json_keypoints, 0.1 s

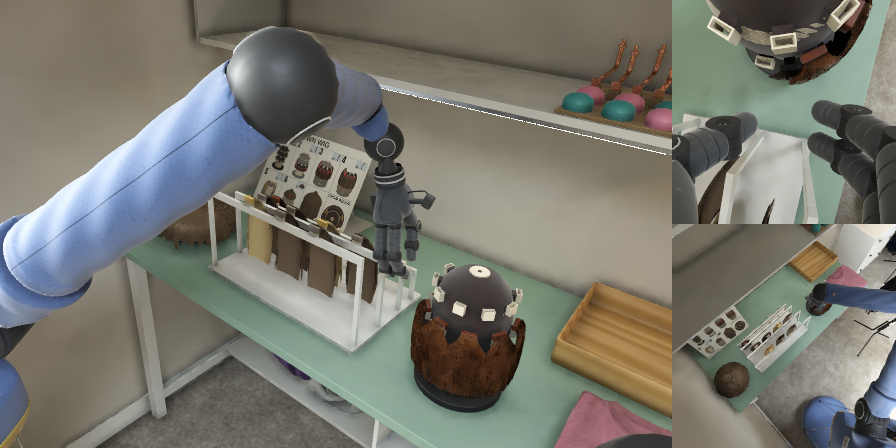R 471 -853 265, -2 -25 -97, -91 41 -9, 44, tips 0 -34 177, 15 32 178, -15 32 178. Base. Camera -482 -799 850, 88 9 -47, 12 -99 5
{"arm": {"points": [473.4, -823.2, 381.6, 500.1, -866.5, 268.4, 442.2, -840.0, 262.6], "thumb": [0.0, -34.0, 176.9], "index": [15.2, 32.5, 178.4], "middle": [-15.2, 32.3, 178.0]}, "base": [0.0, 0.0, 0.000]}

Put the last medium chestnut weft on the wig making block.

{"arm": {"points": [519.5, -801.5, 400.0, 545.1, -846.7, 287.1, 492.9, -810.6, 279.0], "thumb": [0.0, -33.8, 176.9], "index": [15.2, 32.2, 178.4], "middle": [-15.2, 32.0, 177.9]}}
